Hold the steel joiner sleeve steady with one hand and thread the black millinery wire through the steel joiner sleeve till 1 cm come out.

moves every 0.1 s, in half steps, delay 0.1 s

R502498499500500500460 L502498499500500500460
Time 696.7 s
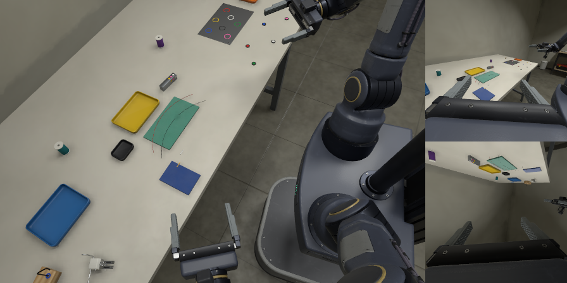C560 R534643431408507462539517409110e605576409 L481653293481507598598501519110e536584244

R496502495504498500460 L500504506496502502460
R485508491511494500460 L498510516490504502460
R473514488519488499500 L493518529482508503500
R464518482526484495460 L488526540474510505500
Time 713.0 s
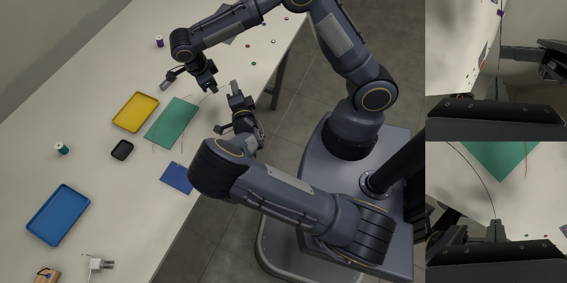C560 R488683404532594512465500594001e541598406 L503677408484502599468405497002e493618302

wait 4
R504498498
R506498500
R509498501501502502500
hold
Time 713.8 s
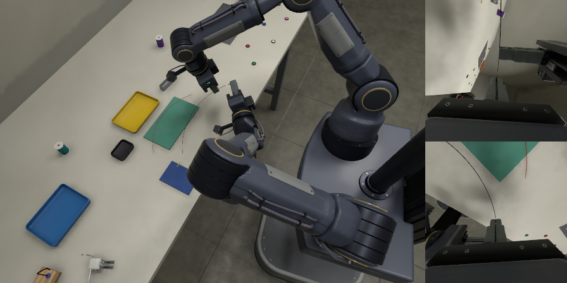C560 R488683404532594512465500594001e541597406 L503677408484502599468405497002e493617302

R504498500
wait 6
R504498498
R506498498
hold
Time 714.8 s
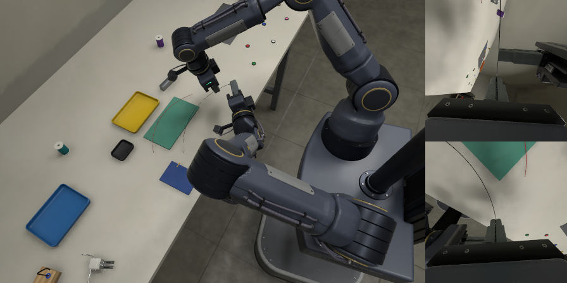C560 R489683404532594512466499594001e542597406 L503677408484502599468405497002e493617302

R506496500
R506496500
R509496501
hold
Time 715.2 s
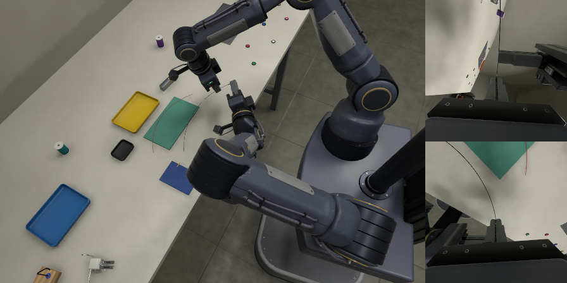C560 R490682404532594512466499594001e543596407 L503677408484502599468405497002e493617302

hold
hold
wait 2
R504498500
R509496501
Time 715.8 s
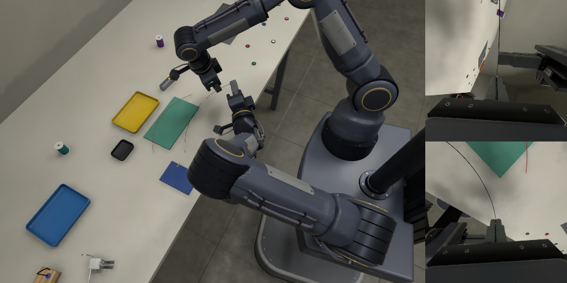C560 R490682405532594512466499594001e543596407 L503677408484502599468405497002e493617302

R513494501
R515494500501502502500
R514494503
R514494503501504502500
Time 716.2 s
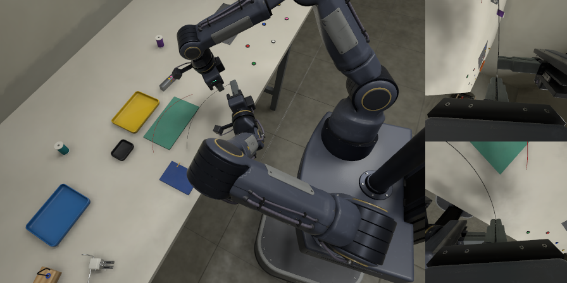C560 R493681405531594512467499594001e545594407 L503677408484502599468405497002e493617302

R514494503
R512494502500504500500
R512496502500504500500
R510496502503504501500
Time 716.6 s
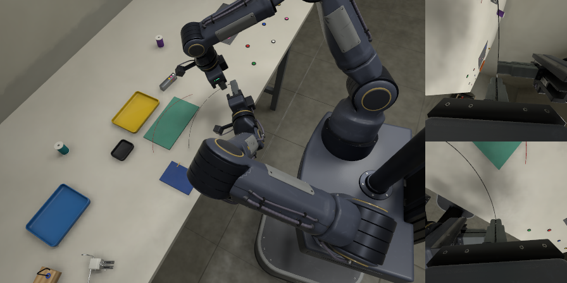C560 R495680406531594512469499595001e548593408 L503677408484502599468405497002e493617302

R507496501503504501500
R506496500
R504498498500502500500
hold
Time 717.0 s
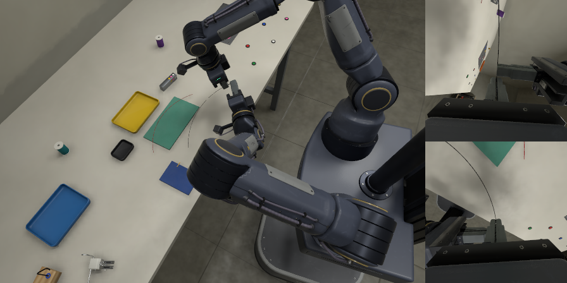C560 R496680406531594512471497596001e549592408 L503677408484502599468405497002e493617302

hold
hold
hold
hold
